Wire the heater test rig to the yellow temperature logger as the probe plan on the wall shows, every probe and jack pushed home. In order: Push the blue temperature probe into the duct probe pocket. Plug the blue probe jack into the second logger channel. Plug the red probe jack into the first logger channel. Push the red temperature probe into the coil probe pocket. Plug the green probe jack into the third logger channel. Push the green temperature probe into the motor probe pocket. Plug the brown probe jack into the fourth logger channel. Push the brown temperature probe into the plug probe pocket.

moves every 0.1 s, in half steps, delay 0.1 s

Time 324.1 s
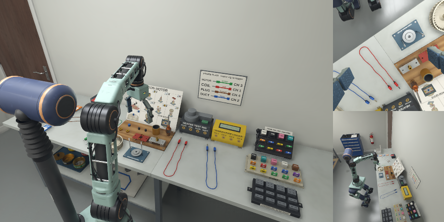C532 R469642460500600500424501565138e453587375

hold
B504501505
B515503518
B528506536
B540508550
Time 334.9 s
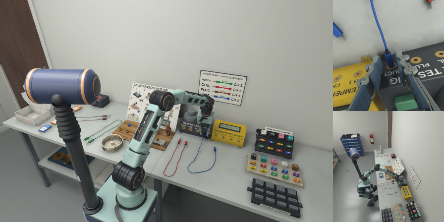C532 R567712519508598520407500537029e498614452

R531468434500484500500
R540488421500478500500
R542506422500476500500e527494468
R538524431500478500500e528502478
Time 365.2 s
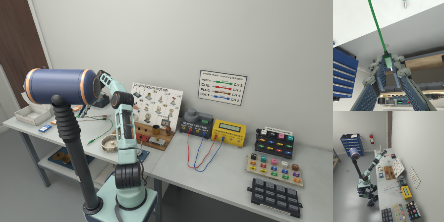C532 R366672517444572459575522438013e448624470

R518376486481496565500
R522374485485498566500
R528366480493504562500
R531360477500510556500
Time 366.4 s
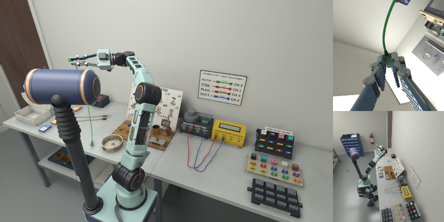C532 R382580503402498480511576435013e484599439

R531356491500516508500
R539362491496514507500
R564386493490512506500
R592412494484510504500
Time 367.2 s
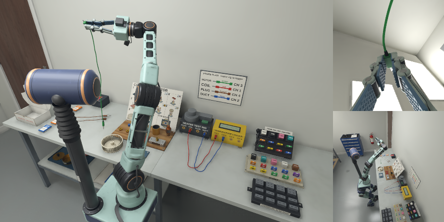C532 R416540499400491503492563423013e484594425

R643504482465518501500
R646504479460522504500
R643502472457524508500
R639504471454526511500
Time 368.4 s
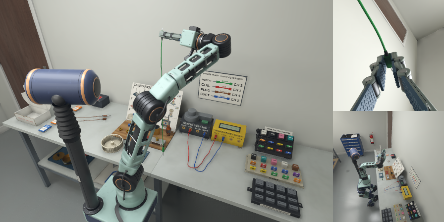C532 R503551483425502567438460432013e489591397

R582616479445530523500
R587616472445530521500
R594612464446532519500
R599610459446534517500
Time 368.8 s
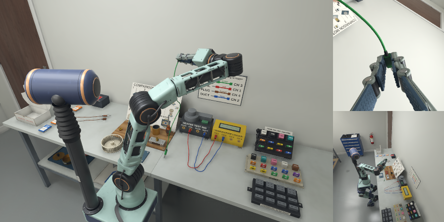C532 R522576478441520578437428471013e485590395

R598600455450532512500
R601598451452530509500
R597598450458530504500
R592598453462528497500
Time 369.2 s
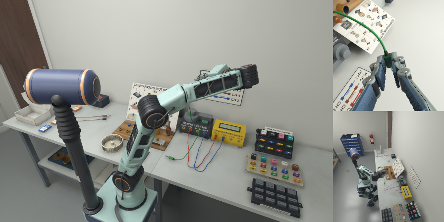C532 R544599467457544579443419514013e492592392

R584598453465524491500
R584602453468520486500
R582604461472514481500
R581604473475508477500e526510496
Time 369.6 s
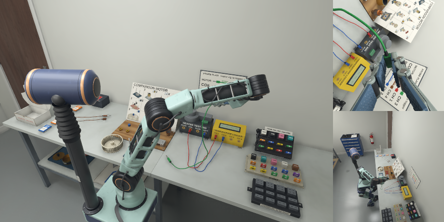C532 R561618458472563573443428540013e497594391

R586610487474502471500
R590610496475496469500
R586610509475488467500
R586614520476482465500
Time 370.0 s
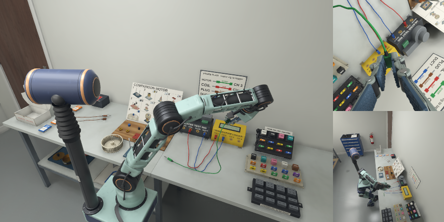C532 R582645454488581557430452553013e505597391

R575618537476476465500
R560618556475472467500
R542618579474472471500
R526614593475476475500
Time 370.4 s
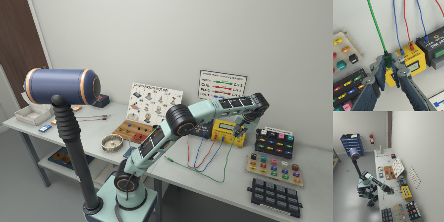C532 R598671463499592540412480544013e516604399

R516612599478480480500
R512606598483488485500
R512598592490498491500
R513586580495506495500
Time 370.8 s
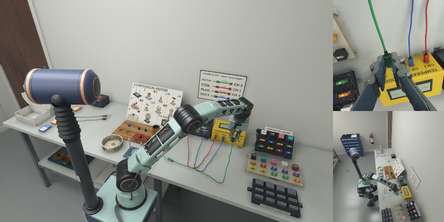C532 R602695484507596526406498535013e525614414

R511574565e528548544
R509564554e527548534
R509548539e518536525
R505536528e514528520
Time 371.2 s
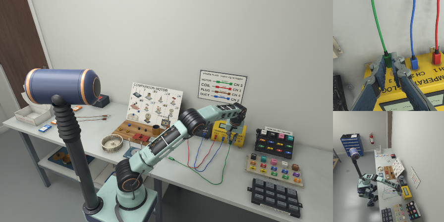C532 R605711496509597524407499537013e531625425

R505518514e506514510
Re501504502
R500498500500500500500
hold
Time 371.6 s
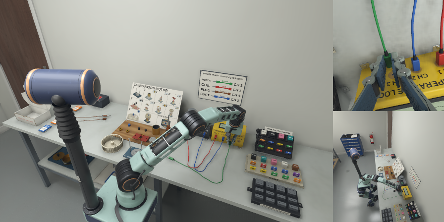C532 R606714499509597524407500537013e532629428

hold
hold
R501498504
R502496509
R504494509
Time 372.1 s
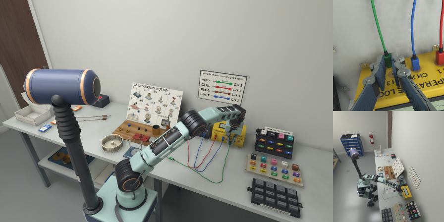C532 R606714499509597524407499537013e533629428

R504496509
R504500509
R506500510
R503500511
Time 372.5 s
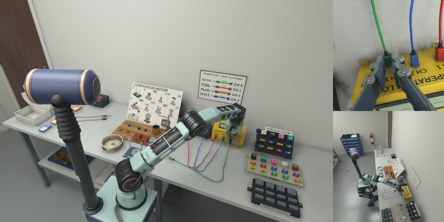C532 R607713501509597524407500537013e533631430

R503500513
R504500516
R506500518502500499500
R504500516
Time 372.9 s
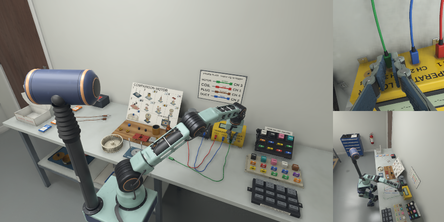C532 R607713503509597523407499537013e534633432

R507500520
R509500523
R510502527
R509502529
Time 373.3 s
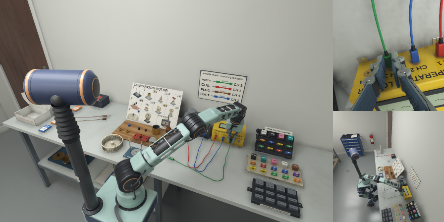C532 R608713503508597522407499537013e534635433

R509502529
R501502502502500499500
hold
hold
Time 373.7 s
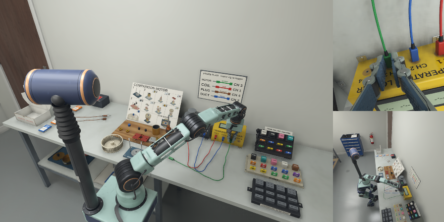C532 R608713504509597523407499537013e534636434

hold
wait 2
R498500501502500499500
R497500497
hold
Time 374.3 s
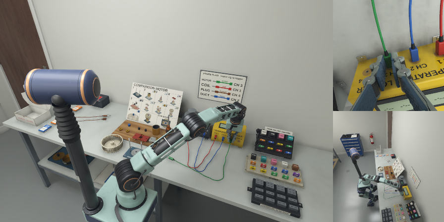C532 R608713504509597524407500537013e534634433

hold
R497500497500500500516
hold
hold
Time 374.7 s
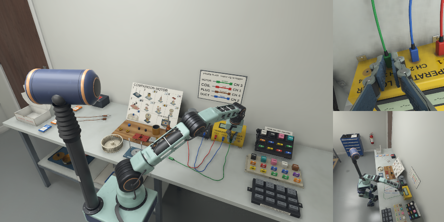C532 R608713504510597524407500538013e533633432

hold
R499496498
R490474491500498500500
R474452481500496500500
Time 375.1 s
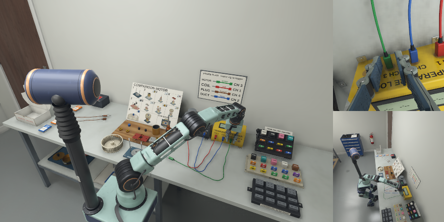C532 R607713504510597524407500538029e533632432

R443454471500486502500
R414470466500474502500
R399486466498466501500
R397494468498460501500
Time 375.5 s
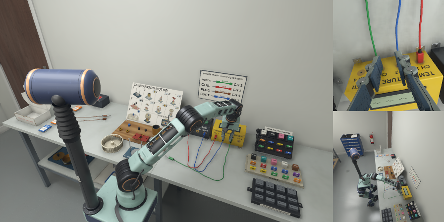C532 R596705498507597525404500527029e526619424

R397500468498454501500
R397500468498452501500
R396500470498450501500
R396500470498448501500
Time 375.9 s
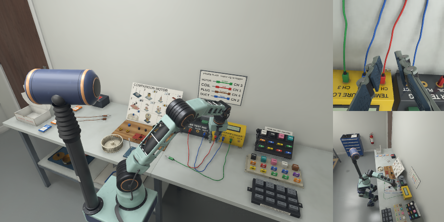C532 R573704491499597525400501495029e516606414

R396498470498448501500
R394498469498446501500
R396500470498448501500e464476472
R398500470498450501500
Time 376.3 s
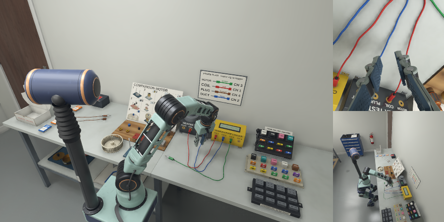C532 R550704484491597521410501456029e506598407

R398502470498452501500
R396506472500456502500
R408518473500464502500
R421530476498470501500
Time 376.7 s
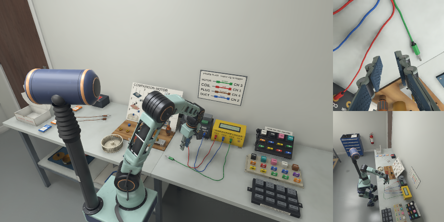C532 R527705477485598516431501427029e495593403

R440536483498478501500
R457536489500486502500
R479522493500492502500
R494506499
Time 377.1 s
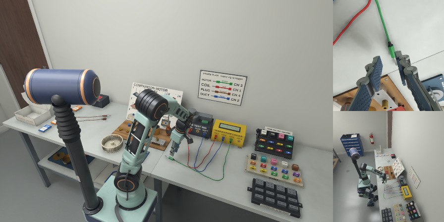C532 R513712472482598512445500416029e491591403

hold
hold
R496518499
R490536499500498498500
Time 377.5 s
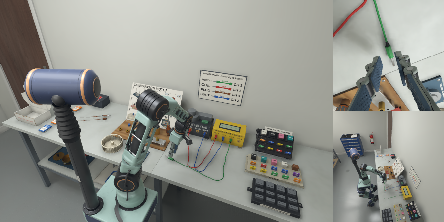C532 R512713472481598511446499416029e491592403

R492540500
R496534501
R500526500
R502518500
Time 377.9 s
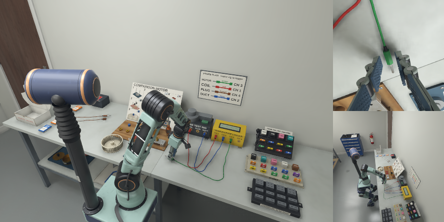C532 R511721472482598511447500415029e496594405

R500510500
hold
hold
R500504500500500500490
R500504500502500500490
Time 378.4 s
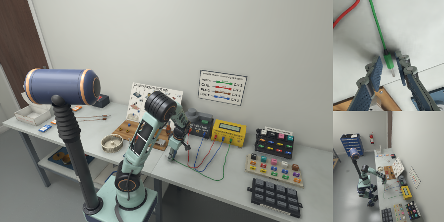C532 R511723472482598511447500415029e498594406

R500502500502500500490
R501502502500500500477
hold
hold
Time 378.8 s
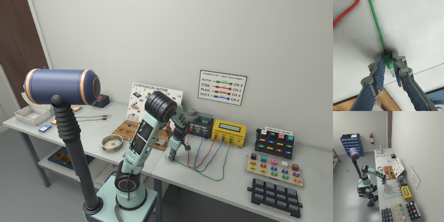C532 R511723472482598511447500415013e499595406

hold
hold
R501486502
R502462507500504500500
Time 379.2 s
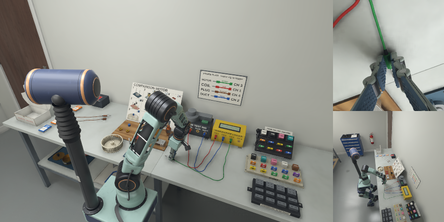C532 R511723472482598511447500415012e499595406

R505438520500518500500
R511422540500538500500
R518434558500552500500
R523458574500562502500
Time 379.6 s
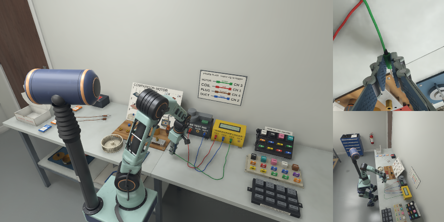C532 R512711477484598514435500424012e489591405

R525482581501566502500
R523496580502566500500
R522500578500566498500
R523500580500568498500
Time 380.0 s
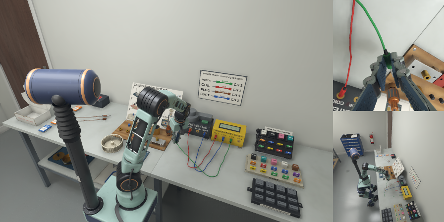C532 R517705494491598520407499463012e491592411

R524502584502568500500
R526506587502566500500
R526516585500560498500
R523528574500546498500
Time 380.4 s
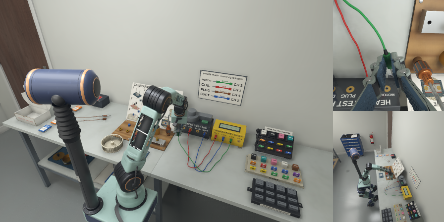C532 R523706512502598521401499513012e495597424

R517534554502530499500e520532550
R514532536502514499500
R509524521502506500500
hold
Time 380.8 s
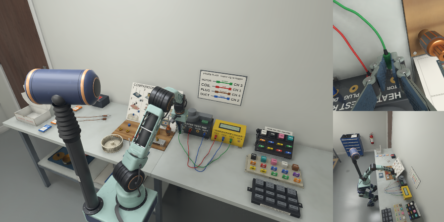C532 R527712525508598520407500537012e499604436

R500502500
hold
hold
R504500507
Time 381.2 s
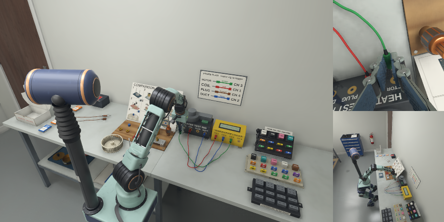C532 R527714526508598521407500537012e499605437

R507498512498498500500
R507498514
R504500516
R507500520
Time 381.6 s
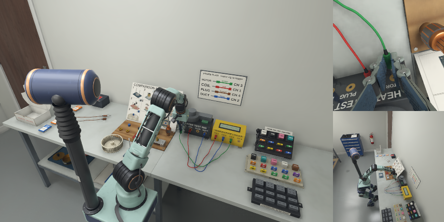C532 R528713528508598520407500537012e500606439

R512500528
R512500528502500499500
R511500530
R515500533
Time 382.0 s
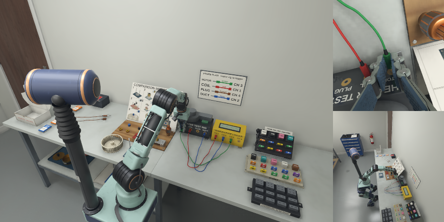C532 R530714533508598519407500537012e502609443

R515500537
R510500525
R510498525
hold
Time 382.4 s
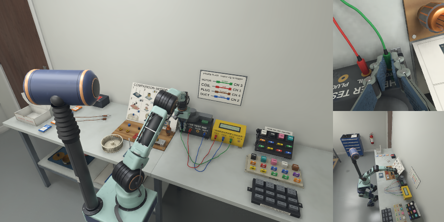C532 R531714535507598518407500537012e503612446

hold
R506500516
R504500507
R501500502
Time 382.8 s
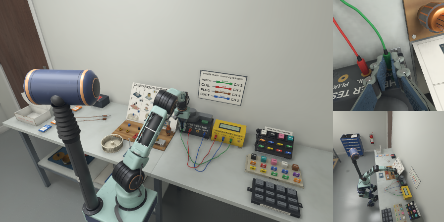C532 R531714535508598518407500537012e503612445

R500498498
hold
hold
R500498500500500500517
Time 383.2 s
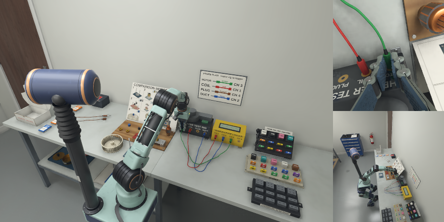C532 R531714535508598520407500537012e502610444

hold
hold
hold
R499496498
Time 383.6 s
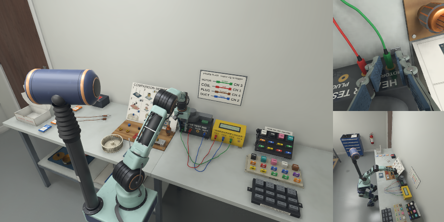C532 R531713535508598520407500537029e502610444

R490472498500502502500
R476450498498504501500
R446450511495512503500
R417464528493522502500
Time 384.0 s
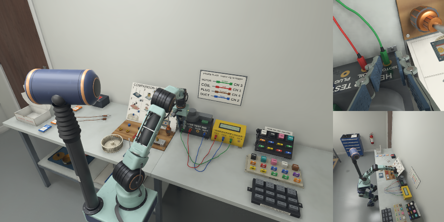C532 R527706535508598518408500539029e500608443

R406482544493526502500
R406494555496530501500
R405502550498534500500
R401504541499536498500
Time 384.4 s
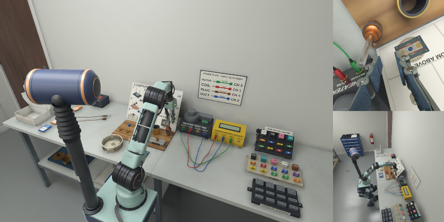C532 R506703545510599513419501558029e490609451

R396502527501538496500
R394504521503540497500e443504523
R392502512503540497500e445506521
R392504510503540497500
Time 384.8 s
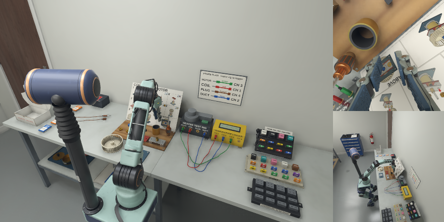C532 R483703550516598510439502579029e477612458

R390504511502540499500
R392502512502538499500
R391502514502538499500
R391502514502536499500
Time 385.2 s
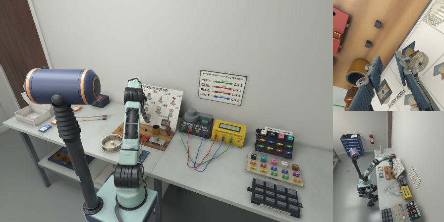C532 R459704553520598506465501594029e463615464

R398502513502530499500
R403502515502526500500
R416502514502520500500
R435502511500512500500
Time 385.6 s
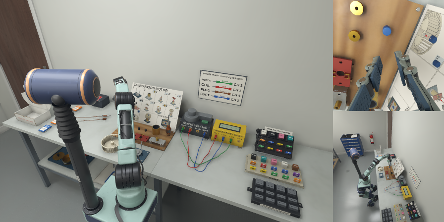C532 R437704556522598502487500599029e449625470

R466500506500506500500
R489502503
hold
hold
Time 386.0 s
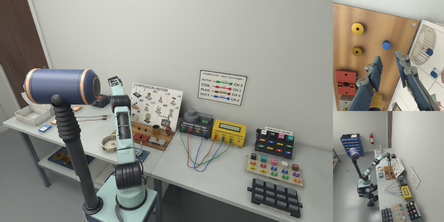C532 R430704557522597502492500600029e444631473

hold
B500503500
B500507500
B500512500
B500516500
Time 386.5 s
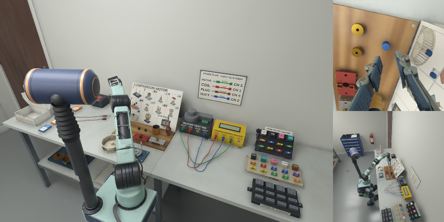C532 R429704558522598502491500600029e443631474

B500520500
B500524500
B500528499
B500531499
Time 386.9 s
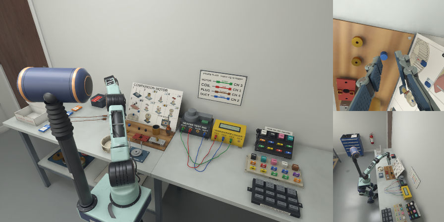C532 R422704561522598502491500600029e435631477

R500500500 B500533500
B500535500
B500536500
B501536500
